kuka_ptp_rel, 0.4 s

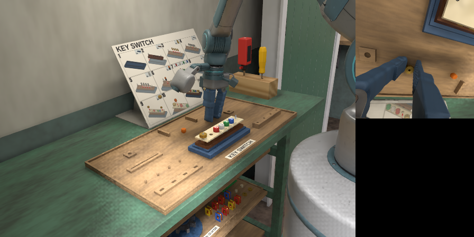R joints 1 48 97 13 38 -31, 597 21 23, -5 14 -99, -32 93 15, 19. Torso joints 219. Camera -243 485 442, 85 -35 -40, -41 -91 -6

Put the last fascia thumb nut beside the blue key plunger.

PTP_REL {A1 -0.40, A2 -1.97, A3 0.72, A4 -4.22, A5 4.46, A6 -22.52}
GRIP(11.0)
